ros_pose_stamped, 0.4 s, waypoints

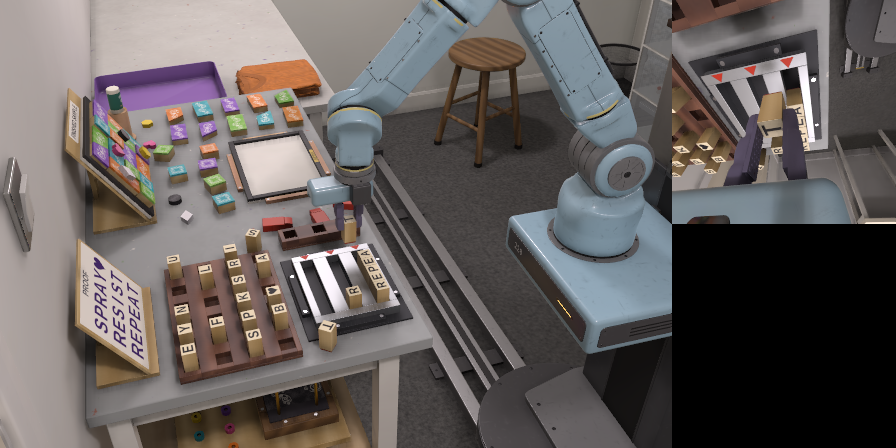R 522 -29 87, 1 0 -100, -100 -3 -1, 20. Base. Camera 779 939 794, -18 -79 -58, -97 25 -3
pose: {position: {x: 0.5219, y: -0.0288, z: 0.0867}, orientation: {x: -0.719, y: 0.695, z: -0.006, w: 0.004}}
gripper: {position: 0.0203}
base: {forward: 0.0000, left: 0.0000, turn_left: 0.000}

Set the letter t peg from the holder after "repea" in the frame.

pose: {position: {x: 0.5020, y: -0.0247, z: 0.0782}, orientation: {x: -0.719, y: 0.695, z: -0.003, w: 0.001}}
gripper: {position: 0.0005}
base: {forward: 0.0000, left: -0.0001, turn_left: 0.000}
